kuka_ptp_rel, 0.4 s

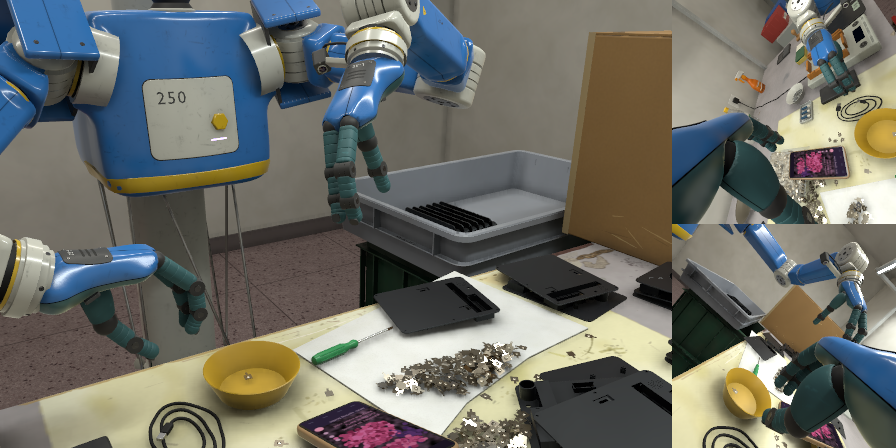R joints 43 45 -21 69 -65 86 104, 599 -191 857, -2 45 -89, -3 89 45, 29, tips 15 25 125, 21 68 125, 4 69 125. L joints 75 41 -49 91 68 -73 4, 643 14 980, 18 11 -98, -59 80 -2, 96, tips 15 13 123, 21 -106 124, 4 -106 125. Torso joints 501. Base. Camera 1134 -313 1155, -81 48 -33, 51 86 0

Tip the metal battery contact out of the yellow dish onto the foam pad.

R: GRIP(29.0)
L: PTP_REL {A1 0.15, A2 0.06, A3 0.18, A4 -0.42, A5 1.11, A6 -0.46, A7 -1.60}
